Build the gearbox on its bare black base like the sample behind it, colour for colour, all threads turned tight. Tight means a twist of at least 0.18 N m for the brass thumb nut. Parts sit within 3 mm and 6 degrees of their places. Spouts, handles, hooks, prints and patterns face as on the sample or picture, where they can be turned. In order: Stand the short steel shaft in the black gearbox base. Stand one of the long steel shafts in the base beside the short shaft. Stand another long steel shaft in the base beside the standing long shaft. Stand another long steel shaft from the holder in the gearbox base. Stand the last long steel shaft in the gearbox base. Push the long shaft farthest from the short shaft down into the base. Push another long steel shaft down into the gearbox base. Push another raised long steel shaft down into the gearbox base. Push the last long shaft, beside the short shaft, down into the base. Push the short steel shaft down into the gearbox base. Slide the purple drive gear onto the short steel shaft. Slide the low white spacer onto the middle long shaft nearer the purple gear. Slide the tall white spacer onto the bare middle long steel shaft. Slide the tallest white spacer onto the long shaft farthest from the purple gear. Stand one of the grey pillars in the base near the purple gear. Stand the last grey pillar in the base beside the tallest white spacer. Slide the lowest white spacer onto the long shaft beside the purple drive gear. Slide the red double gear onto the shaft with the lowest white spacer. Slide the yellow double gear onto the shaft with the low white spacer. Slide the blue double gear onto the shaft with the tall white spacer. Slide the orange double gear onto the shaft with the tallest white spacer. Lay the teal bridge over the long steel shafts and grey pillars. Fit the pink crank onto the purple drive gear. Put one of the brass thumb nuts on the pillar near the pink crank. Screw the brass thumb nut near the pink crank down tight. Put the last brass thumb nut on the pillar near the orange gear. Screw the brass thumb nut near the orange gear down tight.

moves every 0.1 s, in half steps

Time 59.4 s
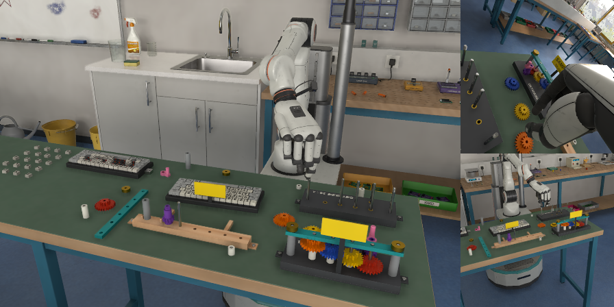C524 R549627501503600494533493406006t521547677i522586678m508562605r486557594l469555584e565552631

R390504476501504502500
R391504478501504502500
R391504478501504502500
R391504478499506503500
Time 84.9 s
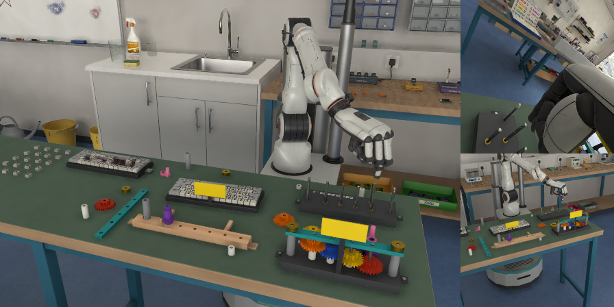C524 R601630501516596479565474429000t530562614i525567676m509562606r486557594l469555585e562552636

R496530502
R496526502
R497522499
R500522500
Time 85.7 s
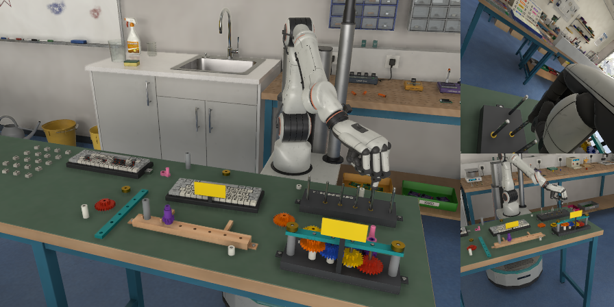C524 R601638501516596478565473429000t530562614i525566676m509562606r486557594l469555585e562552633

R498536501i499504501
R496542500i499505501
R496544502
R498542501
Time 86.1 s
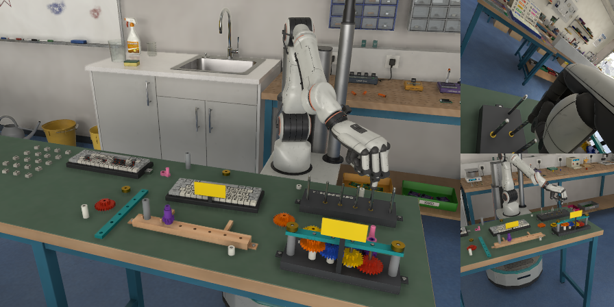C524 R601638500517596477564472429000t530562614i525565676m509562606r486557594l469555585e562552633

R501532502i499506502
R502522504i499507502
R502514504
R503508501i499507502
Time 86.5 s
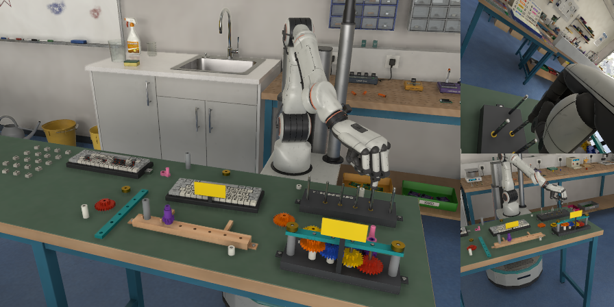C524 R601638501516596478565473429000t530562614i525566676m509562606r486557594l469555585e562552633

R503506501i499508502
hold
Ri498509503
hold
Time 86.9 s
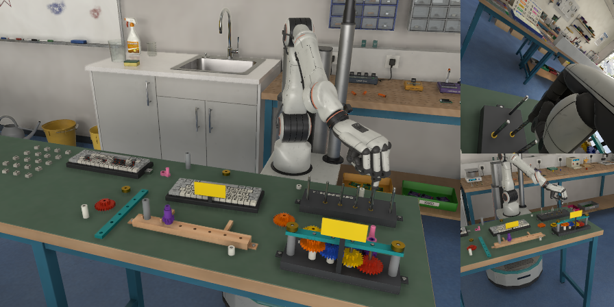C524 R601638501516596479565473429000t530562614i525568677m509562606r486557594l469555585e562552633

hold
R499496503i499506501
R502486508i499505501
R509480527i499504501
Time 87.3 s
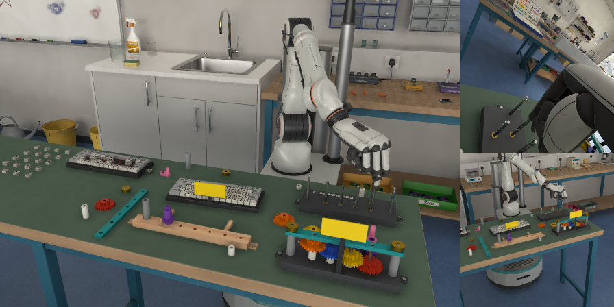C524 R601637502516596479565474429000t530562614i524570677m509562606r486557594l469555585e562552634

R514480547i500501500
R515494548i500499500
R511508537
R505510520i500501500
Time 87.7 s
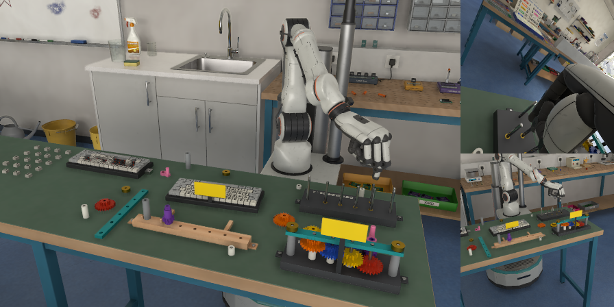C524 R605635511516596478565473429000t530562614i524568677m509562606r486557594l469555585e561554644

hold
hold
Ri500499500
R498502501i500500501
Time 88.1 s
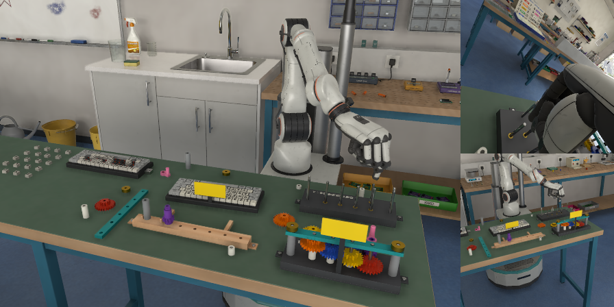C524 R605636511516596479565474429000t530562614i524568677m509562606r486557594l469555585e561554645

R497512504
R498524505
R499528503
R497526499
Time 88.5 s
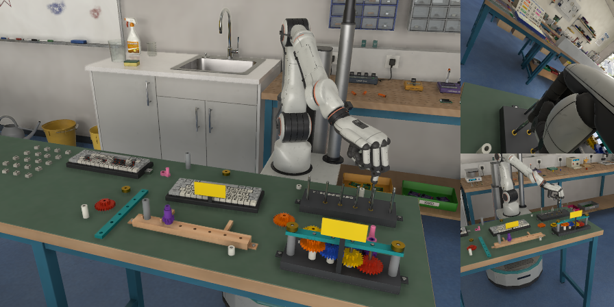C524 R605640512516596479565474429000t530562614i525567676m509562606r486557594l469555585e561554644

R497522499
R499522498
R499524498i499503501
R499526498
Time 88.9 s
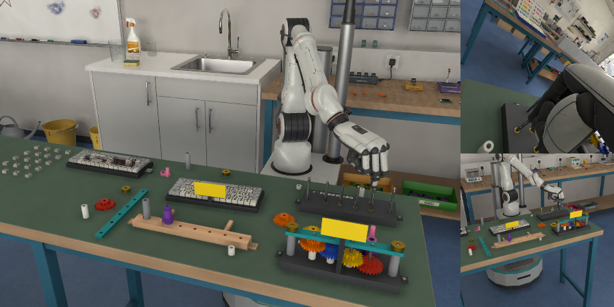C524 R605644511516596479565473429000t530562614i525567676m509562606r486557594l469555585e561553642

R498526501
R498528501
R496536500i499503501
R496542500
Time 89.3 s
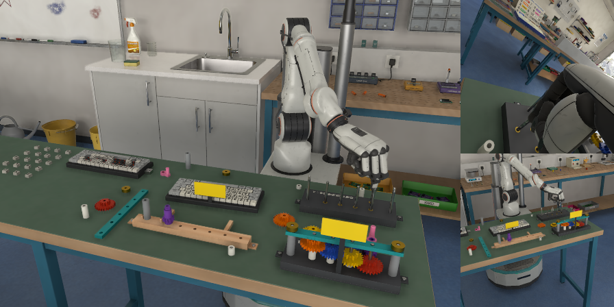C524 R605645511517596478565472429000t530562614i525566676m509562606r486557594l469555585e561553640

Ri499504501
hold
R498532501i499505502
R499522503
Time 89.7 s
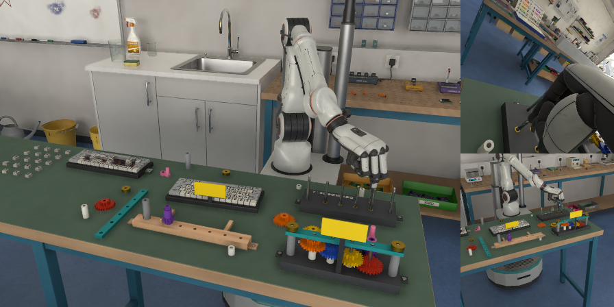C524 R604645511517596478564472429000t530562614i525566676m509562606r486557594l469555585e561553640

R502514504i499506502
R502506504i499503501
hold
Ri499503501
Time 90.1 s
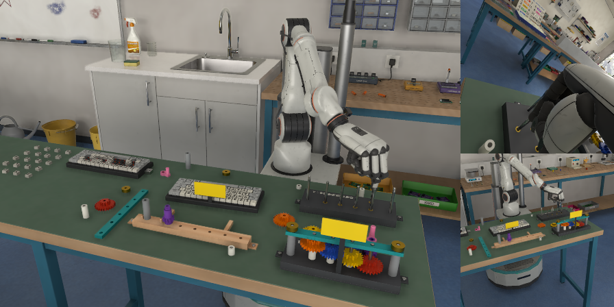C524 R605645511516596478565473429000t530562614i524568677m509562606r486557594l469555585e561553641

hold
hold
R500478500
R500448500
R500430500i500499500
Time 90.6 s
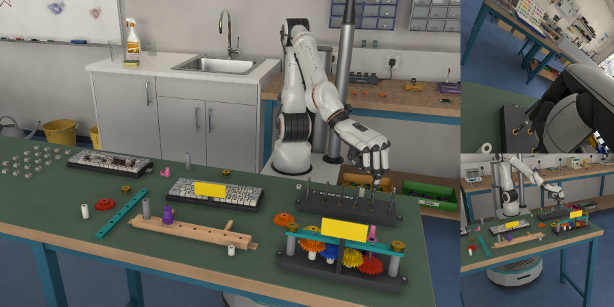C524 R605641511516596479565474429000t530562614i524571678m509562606r486557594l469555585e561554643

R498432501i500497499
R498460501
R498488501
Ri500499500
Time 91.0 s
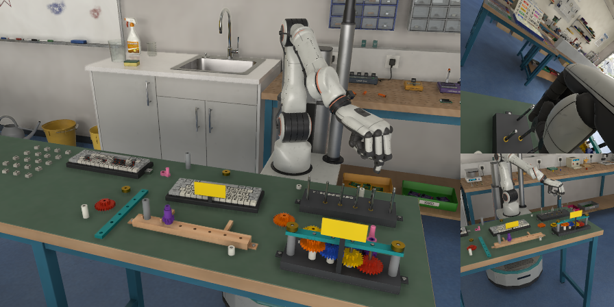C524 R605630511516596479565474429000t530562614i524569677m509562606r486557594l469555585e561554646

hold
hold
Rt499501510i499513503m500500505
Rt497491539i498531506m499502528
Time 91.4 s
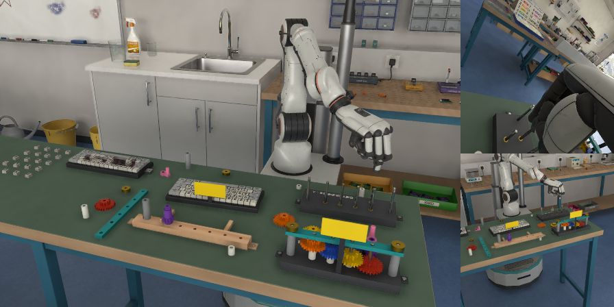C524 R605630511516596479565474429000t530563616i524569677m509562607r486557594l469555585e561554646

Rt494458560i500558505m498531558
Rt493426546i508566499m500577561l501500500
Rt495435519i508550495m500570537
Rt498466500i507524495m502544509l501500500
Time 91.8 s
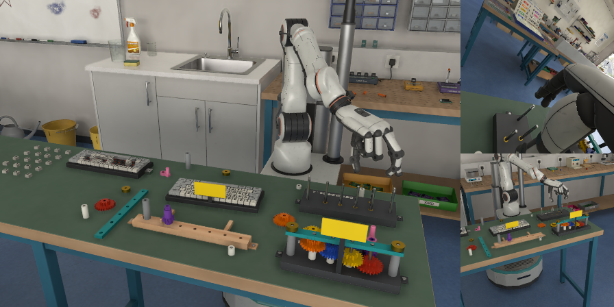C524 R605631511516596479565474429115t522496678i530637680m508628678r486557594l469555585e561554646

Rt499489497i504512496m501521500
R498498501t500496499m501513500
Rt500503500i501502499m501498500
R491484500t500512501i501497499m500488500
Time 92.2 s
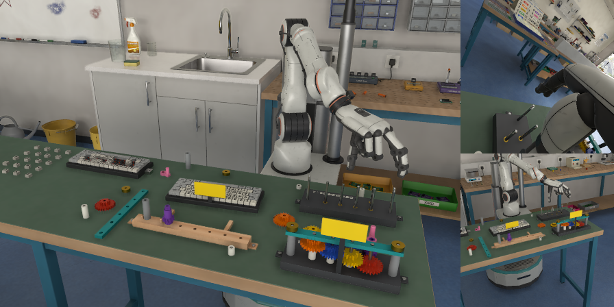C524 R605630511516596479565474429136t521484675i533643679m509648678r486557594l469555585e561554646

R477466498503502501500t500516501i500493499m500488500
R450464494503508501500t500514501i500493499m500488500
R422478487504512503500t500513500i500491499m500488500
R405492484504514503500t500513500i500489500m500488500
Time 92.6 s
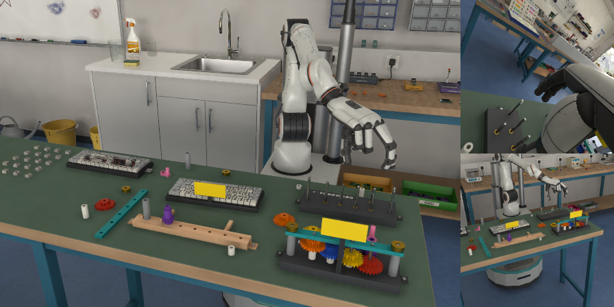C524 R595624510514597480562475425104t522505677i533633678m509628678r486557594l469555585e563555647

R398502483504516503500t500512500i500489500m500488500
R398506483504518503500t500511500i500488500m500488500
R395508483504518504500t500510500i500488500m500488500
R396508484506516504500t500509500i500488500m500488500
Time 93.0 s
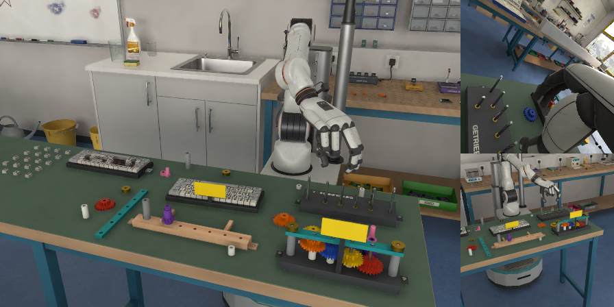C524 R572625506511597480552478417073t522520677i533617678m509613678r486557594l469555585e567554643

R396508484506516504500t500509500i500488500m500488500
R395508483504516504500t500509500i500488500m500488500
R395508483504518504500t500509500i500488500m500488500
R396508484504518504500t500509500i500488500m500495500
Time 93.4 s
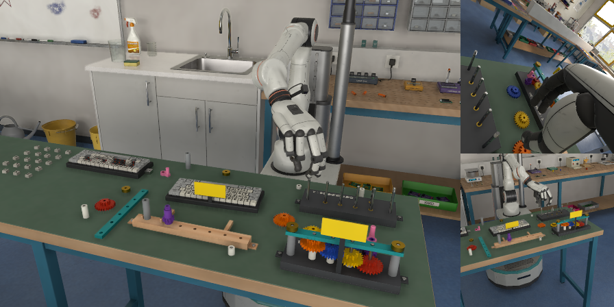C524 R550627502508598483542482411046t522531677i533601678m509597678r486557594l469555585e567552635

R396508484504516504500t500510500i500495500m500495500
R396508484504516504500t500503500i500495500
R395508483504518504500t500504500
R396508484504518503500t500502499i500497499m500498499
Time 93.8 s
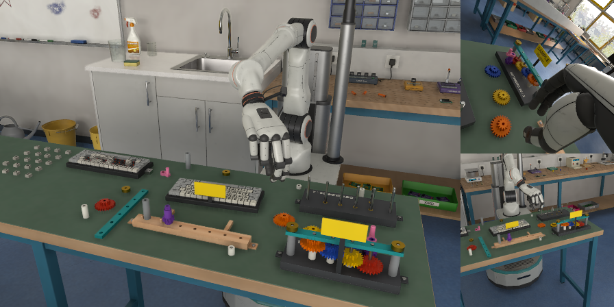C524 R527628499504599486531485406032t522539677i533593678m509592678r486557594l469555585e562552625

R398508483505516502500t500501500i500499500m501500500
R395508483505516502500t500501500m500501500
R395508483504518503500m500501500
R399506485504518503500
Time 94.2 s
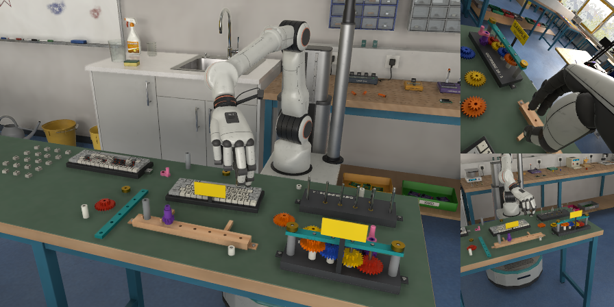C524 R505630495503599490519489402030t522541677i533592678m509592678r486557594l469555585e554553614

R396506484504516503500
R395508483504516503500
R396508484504518503500
R399506485504516503500
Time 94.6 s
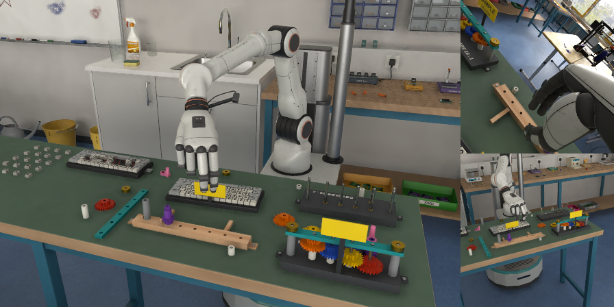C524 R482632491502600493507493400030t522541677i533592678m509592678r486557594l469555585e543556605

R396508484504516503500
R405516484504516503500
R417524485501514502500
R439532490501510502500
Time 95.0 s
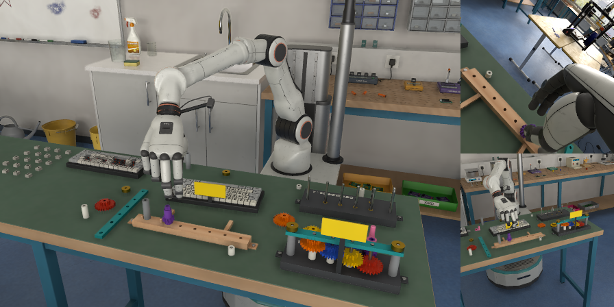C524 R461635488502600496496496400030t522541677i533592678m509592678r486557594l469555585e531563596

R466538494501506502500
R486526498
R498510501
hold
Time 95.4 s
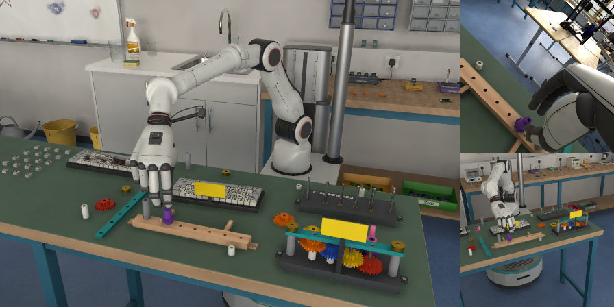C524 R456641487501600497493497400030t522541677i533592678m509592678r486557594l469555585e528565594

R503498501499500503500
hold
hold
R501506502500512500500
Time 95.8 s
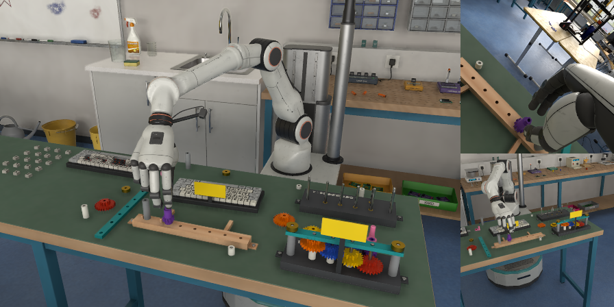C524 R456641487500600496493496400030t522541677i533592678m509592678r486557594l469555585e529565594

R503514501500526500500
R503518501498532501500
R503520501499536503500
R504520503501536502500
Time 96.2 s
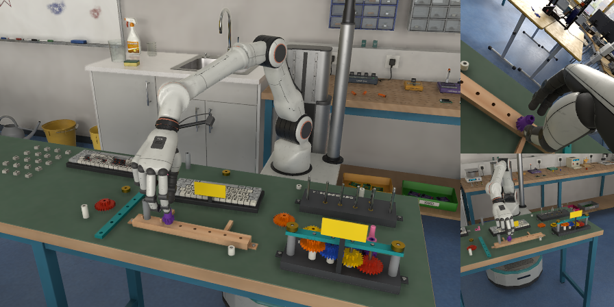C524 R456645487500600496474496404030t522541677i533592678m509592678r486557594l469555585e533562596

R505518502501534502500
R504514500501530502500
R503512501499522503500
R503510501498512501500
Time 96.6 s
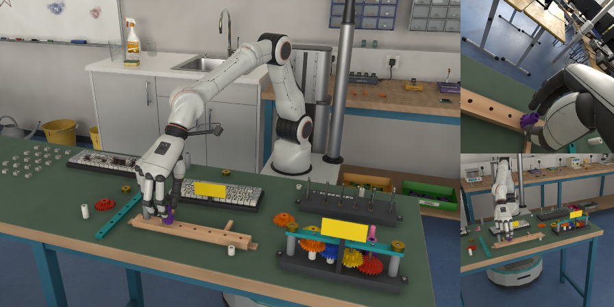C524 R457649487498600496450496414030t522541677i533592678m509592678r486557594l469555585e537561597

R501508502
R501506502
R501502502501500502500
hold
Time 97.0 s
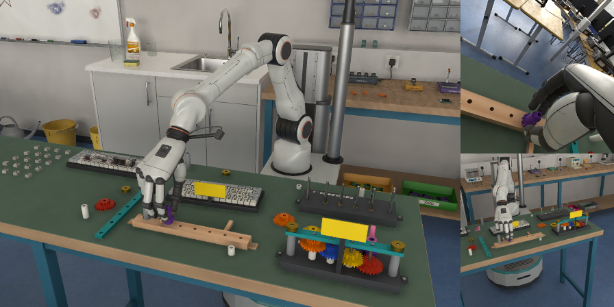C524 R457651487498600496448496415030t522541677i533592678m509592678r486557594l469555585e537561596

hold
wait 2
R502496504
hold
R502498504
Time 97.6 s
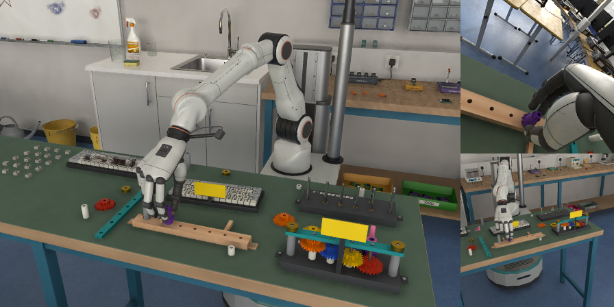C524 R457650487498600497448496415030t522541677i533592678m509592678r486557594l469555585e537560597

hold
hold
R501498502500498500500t500501500i500498500
R501498502501496497500t500505500i500494500m500496500
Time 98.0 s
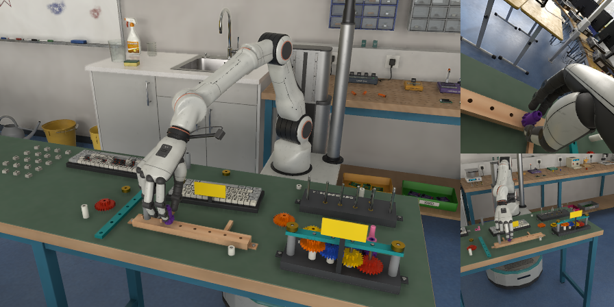C524 R457651487498600497449496414029t522541677i533591678m509592678r486557594l469555585e537561597

hold
R501496502500498500500t499505500i500494500m500496500
Rt499504500i500494500m500496500
Rt500504500i500494500m500496500
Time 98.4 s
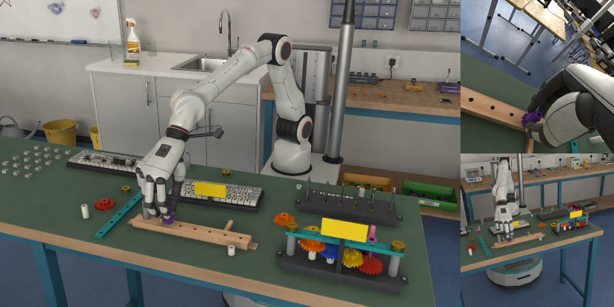C524 R457650487499600497450497413017t521547677i534584678m509587678r486557594l469555585e537561596

Rt500504500i500494499m500496500
Rt500499500i500499499m500496500
R501500502m500496500
Rm500495500
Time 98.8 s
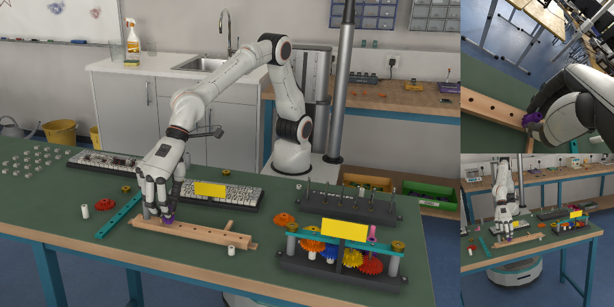C524 R457651487499600497450497413014t521547677i534581678m509582678r486557594l469555585e537561596

Rt501505499i500498500m500501500
Rt501510498i499496499m500500499r500501498l501501498
R511490504500498500500t501514496i499495498m500498498r500500496l501501496
R525476505500492500500t501509498i499496499r500500496
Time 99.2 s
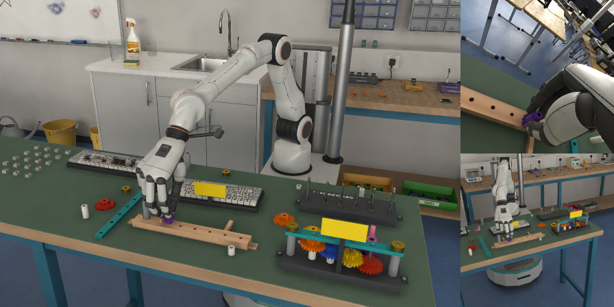C524 R458650487499600497451497413011t521550676i534581678m509582678r486557591l470556583e537561597

R549466509498484501500t501507498r500500496l501501496
R576468514500474500500i499495498r500500496l501501496
R593474516500468500500r500501496
R599478516500466500500t501509497i499495498m499496498r500501496l500501497
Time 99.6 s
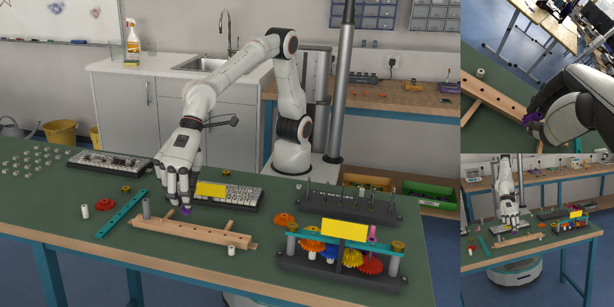C524 R472644490498600496467496406011t521549676i534581678m509582677r486557586l470557578e544557603

R603480518501466497500t502510497i499494498r500501496l500501497
R603480518501464497500t502511497m500495498r500501496l500501497
R605480517501464497500r500501497l500501497
R603480518501464497500r499501497
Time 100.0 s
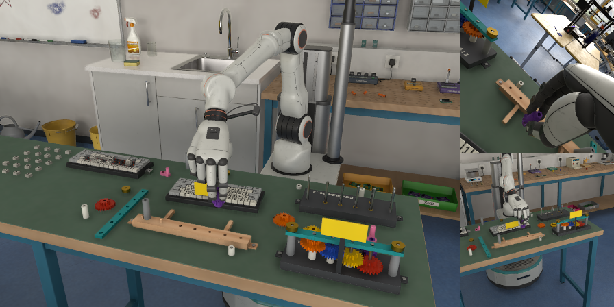C524 R495640494498600496492496400010t521550676i534581678m509582677r486559581l469559574e553553612

R605480517501464497500r499502498
R602480517501466497500
R602480517502466495500
R605480517502464495500
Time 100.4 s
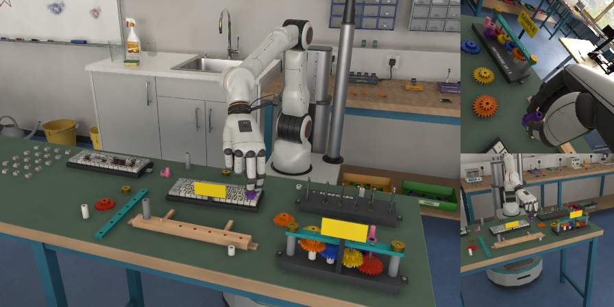C524 R517636497500600496518496402010t521550676i534581678m509582677r486560580l469559573e559552619

R605480517501464497500
R602480517501464497500
R600480517501464497500
R600480517501464497500
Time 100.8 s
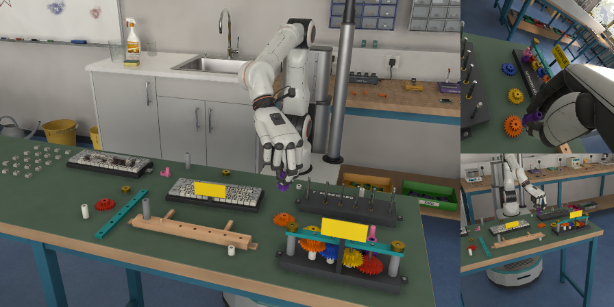C524 R540631501500600496544496410010t521550676i534581678m509582677r486560580l469559573e562552624

R603480518503464496500
R602480517503466496500
R602480517501466497500
R605480517500464496500
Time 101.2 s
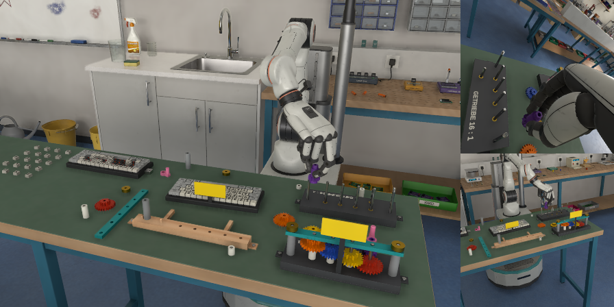C524 R562627504501600497566497425010t521550676i534581678m509582677r486560580l469559573e563552627

R605480517500464496500
R599480516501466497500
R602480517501464497500
R602486517501464497500
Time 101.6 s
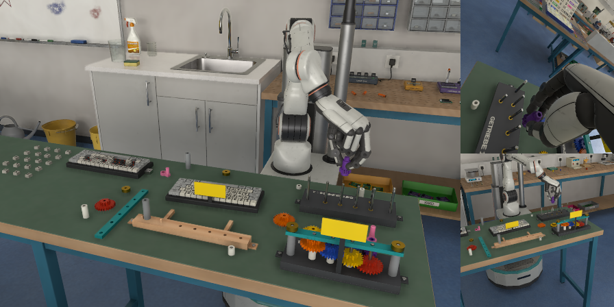C524 R585623508502600498584497445010t521550676i534581678m509582677r486560580l469559573e563552627

R599496516501466497500
R588512515501470497500
R568526511501476497500
R539536507503486496500
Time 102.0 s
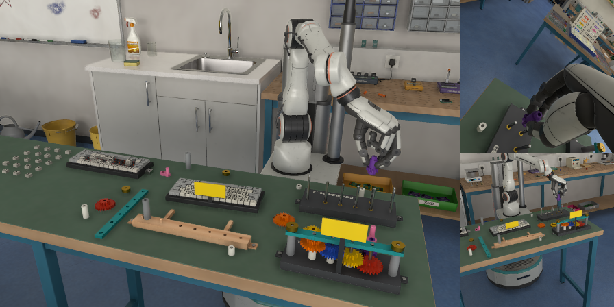C524 R603625511502600499594498465010t521550676i534581678m509582677r486560580l469559573e563552622

R515532504
R503514501
R499500503498500496500
Rt501506498m500498499r500501499l500500499
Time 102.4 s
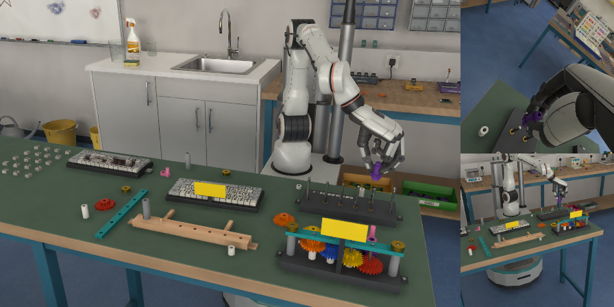C524 R606630512504600499595496468010t521550676i534581678m509582677r486560580l469559573e563552621

hold
R498508501500506500500i498495498
R496526500502518499500i499496499
R496534500504522498500
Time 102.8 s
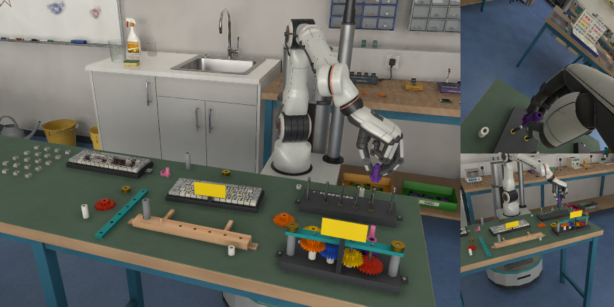C524 R606632512504600500592496462011t521549676i534581678m509582677r486561579l468559572e563552622

R496530502502518499500
R498520501500510500500t502509498i498494498m499497499
Rt502510498m499496499
R498500501t502509498m500497499
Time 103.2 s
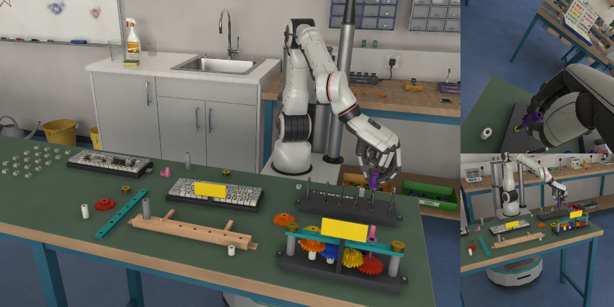C524 R605637511505600501589496454010t521549676i533581678m508581677r486561579l468559572e563552623

Rt502507498i499495498m500498499
hold
Rt501507498
hold
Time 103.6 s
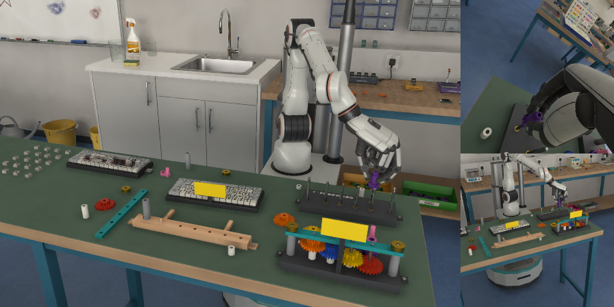C524 R605637511505600501589496454011t521549676i533581678m509581677r486561579l468559572e563552623

R496500502
hold
hold
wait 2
R501502502
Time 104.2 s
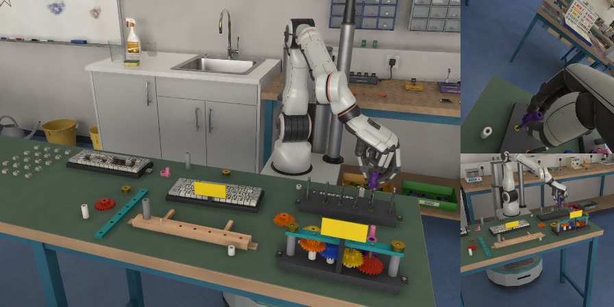C524 R605637511505600500589496454011t521549676i533581678m509582677r486561579l468559572e563552623

R501506502
R500510500502500499500
R498506501
R498502501
